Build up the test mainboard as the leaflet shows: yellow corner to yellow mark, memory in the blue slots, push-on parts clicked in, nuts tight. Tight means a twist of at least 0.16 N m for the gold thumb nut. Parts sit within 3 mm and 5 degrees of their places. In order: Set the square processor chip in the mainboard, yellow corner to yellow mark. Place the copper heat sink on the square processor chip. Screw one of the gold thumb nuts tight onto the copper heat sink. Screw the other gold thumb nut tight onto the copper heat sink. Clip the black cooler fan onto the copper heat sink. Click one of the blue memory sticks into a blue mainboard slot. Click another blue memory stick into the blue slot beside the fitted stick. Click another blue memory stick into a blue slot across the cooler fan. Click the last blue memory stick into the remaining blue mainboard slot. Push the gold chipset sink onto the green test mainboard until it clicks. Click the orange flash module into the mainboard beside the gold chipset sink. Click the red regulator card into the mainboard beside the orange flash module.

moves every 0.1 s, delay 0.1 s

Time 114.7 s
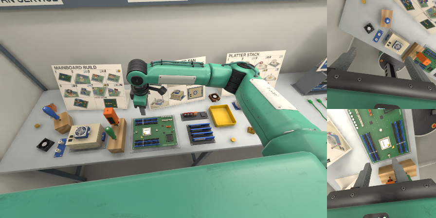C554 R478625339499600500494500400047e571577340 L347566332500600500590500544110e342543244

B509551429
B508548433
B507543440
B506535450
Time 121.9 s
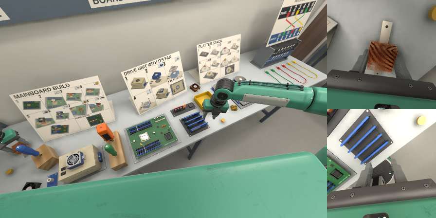C554 R564648343500600500600500491042e643570300 L299679310500600500432500427053e342570247

L499489498500504500500
L495476496500510500500
L490459492500521500500
L491446489500530500500
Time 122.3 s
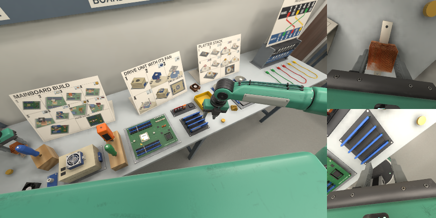C554 R565648342500600500600500491042e644570300 L298675309500600500427500432053e342568244

L502440492500535500500
L518444499500537500500
L537456510500538499500
L552469518500538499500
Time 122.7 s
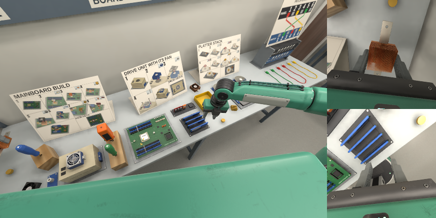C554 R565648343500600500600500491042e644570300 L299652307499600500403499475053e340559231

L559480522499539500500
L561488523499540500500
L562493524500539499500
L563496524500539499500e501499521
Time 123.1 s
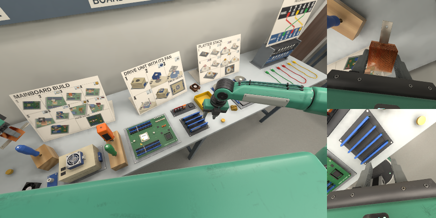C554 R564648343500600500600500491042e644570300 L322643315499600499406499534053e339558229

L563498524500539499500e501498527
L562499524499538499500
L561500524499531500500
L562502523500521500500
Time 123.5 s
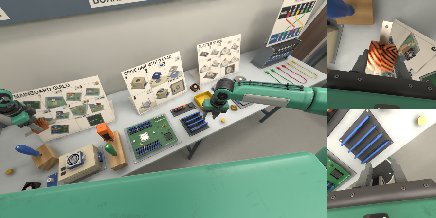C554 R564648343500600500600500491042e644570300 L348643326499600499440500580053e340557238

L563503522500511499500
L562503522
L562504522e514504544
L562505521501500500500e517502546
